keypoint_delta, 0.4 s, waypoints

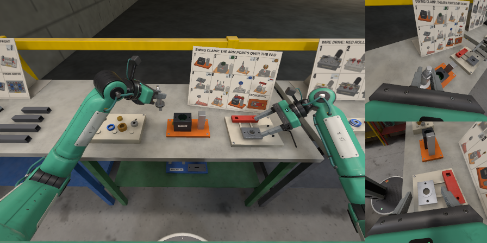R 325 470 429, -75 66 2, 3 -1 100, 78. L -88 364 500, 57 57 59, 72 0 -69, 21. Base. Head 0 46. Camera 1374, 0 72 69, 100 0 0

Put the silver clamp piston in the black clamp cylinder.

R500500500 L584498492486499515516499485 B500500500
